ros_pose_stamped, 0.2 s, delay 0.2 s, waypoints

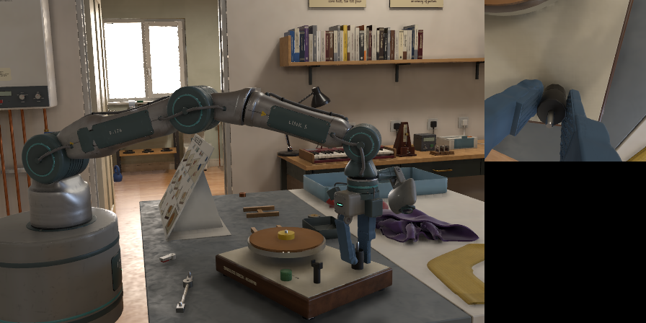R 711 -354 74, 1 0 -100, 95 32 1, 25. Base. Camera 294 -1330 460, 16 97 -16, 99 -17 -3
pose: {position: {x: 0.7110, y: -0.3542, z: 0.0735}, orientation: {x: 0.585, y: 0.811, z: 0.003, w: 0.002}}
gripper: {position: 0.0246}
base: {forward: 0.0000, left: 0.0000, turn_left: 0.000}

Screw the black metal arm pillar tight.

pose: {position: {x: 0.7090, y: -0.3639, z: 0.0738}, orientation: {x: 0.878, y: 0.479, z: 0.003, w: 0.009}}
gripper: {position: 0.0004}
base: {forward: 0.0001, left: -0.0007, turn_left: 0.000}
